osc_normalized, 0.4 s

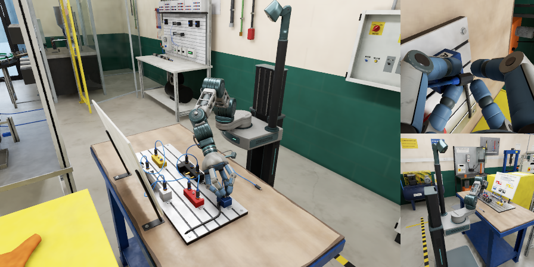R 576 557 75, 10 78 -62, 76 35 55, 21, tips 0 -22 157, 19 0 156, 0 18 156, -21 0 157. Base. Camera 1053 1200 706, -45 -78 -43, -87 50 -1

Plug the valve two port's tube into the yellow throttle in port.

[0.013, -0.031, 0.192, -0.168, -0.282, 0.131, 1.00, 0.000, 0.159, -0.107, -0.228, 0.000, -0.170, 0.000, -0.227, -0.170, 0.226, 0.000, -0.170, 0.000, 0.000, 0.000]
